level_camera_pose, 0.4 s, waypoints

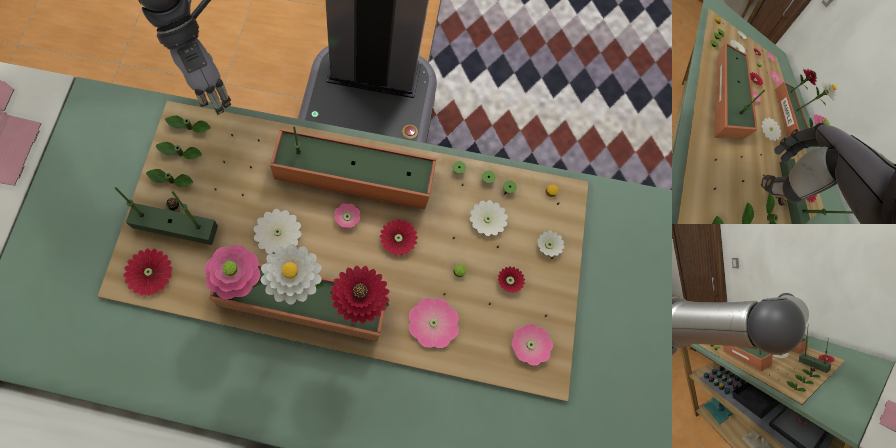R -220 891 539, 0 100 0, 47 0 -88, 28, tips 13 19 104, 20 60 105, 5 60 105, -8 34 55. Base. Camera 1859, -1 95 32, 100 1 0
R445723385500600500547500412028t500500500i500500500m500500500r500500500 B500500500

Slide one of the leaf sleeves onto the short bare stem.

R425741393500600500508500400029
